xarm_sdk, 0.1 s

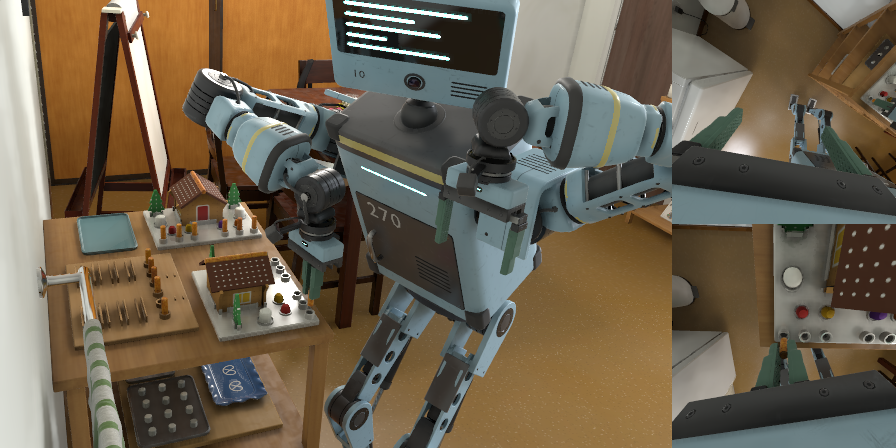R 346 -15 73, 0 0 -100, -11 -99 0, 11. L 316 295 289, 0 0 -100, 0 -100 0, 110. Base. Camera 1106 756 740, -65 -62 -43, -72 69 8
right.set_servo_cartesian([346.2, -14.8, 72.6, 179.9, -0.1, -6.5])
right.set_gripper_position(86)
left.set_servo_cartesian([315.7, 294.9, 289.5, 180.0, 0.0, 0.0])
left.set_gripper_position(850)
base.move(0.0, 0.0, 0.0)

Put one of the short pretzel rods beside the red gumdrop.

right.set_servo_cartesian([347.0, -14.2, 70.6, 179.9, -0.1, -6.5])
right.set_gripper_position(78)
